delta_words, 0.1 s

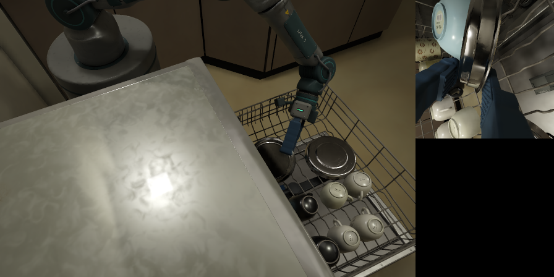R 193 755 456, -33 66 -68, 34 75 57, 34. Camera 1142, -5 83 56, 100 7 0

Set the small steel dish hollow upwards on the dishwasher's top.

R right 7 up 28 away 7 tipaway 1 cw 1 tipright 1 close 34
